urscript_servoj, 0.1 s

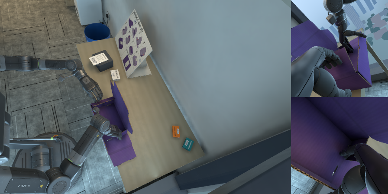R joints 42 14 -45 84 24 -94 31, 493 -102 817, -33 -16 -93, 93 10 -35, 96, tips 15 -9 123, 21 104 125, 4 106 125, -12 107 122, -28 104 102. L joints 19 37 -21 102 84 -55 -49, 455 134 884, 21 -39 -89, -38 81 -45, 64, tips 15 -6 124, 21 -83 125, 4 -88 125, -12 -88 121, -27 -90 109. Torso joints 325. Base. Camera 460 -435 1862, 27 44 -86, 94 -30 14
servoj([0.7378, 0.2468, -0.7801, 1.4638, 0.4126, -1.6493, 0.5361]) # right
rq_move(0) # right
set_thumb([0.015, -0.009, 0.123]) # right
set_index([0.021, 0.104, 0.125]) # right
set_middle([0.004, 0.106, 0.125]) # right
set_ring([-0.012, 0.107, 0.122]) # right
set_little([-0.028, 0.104, 0.102]) # right
servoj([0.3246, 0.6391, -0.3670, 1.7816, 1.4698, -0.9625, -0.8610]) # left
rq_move(84) # left
set_thumb([0.015, -0.006, 0.124]) # left
set_index([0.021, -0.083, 0.125]) # left
set_middle([0.004, -0.088, 0.125]) # left
set_ring([-0.012, -0.088, 0.121]) # left
set_little([-0.027, -0.090, 0.109]) # left
set_torso([0.325])
set_base([0.000, 0.000, 0.0000])

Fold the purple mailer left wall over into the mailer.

servoj([0.7350, 0.2379, -0.7903, 1.4247, 0.4208, -1.6501, 0.5241]) # right
set_thumb([0.016, -0.008, 0.123]) # right
set_index([0.022, 0.106, 0.124]) # right
set_middle([-0.004, 0.126, 0.120]) # right
set_ring([-0.007, 0.103, 0.124]) # right
set_little([-0.028, 0.105, 0.102]) # right
servoj([0.4122, 0.5760, -0.4091, 1.6351, 1.5568, -1.0299, -1.0920]) # left
rq_move(90) # left
set_thumb([0.015, -0.008, 0.124]) # left
set_index([0.021, -0.085, 0.125]) # left
set_middle([0.004, -0.085, 0.125]) # left
set_ring([-0.012, -0.086, 0.121]) # left
set_little([-0.027, -0.087, 0.109]) # left
set_base([0.000, 0.000, -0.0005])
